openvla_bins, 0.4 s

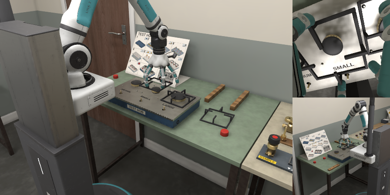R 66 -87 1227, 3 88 47, -38 44 -81, 124, tips 0 -75 147, 89 -29 145, 36 50 147, -42 60 146, -91 -29 144. Base. Camera 632, -3 -88 -47

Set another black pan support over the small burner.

129 151 141 128 127 127 176 128 128 128 128 128 128 128 128 128 128 128 128 128 128 128 128 128 128
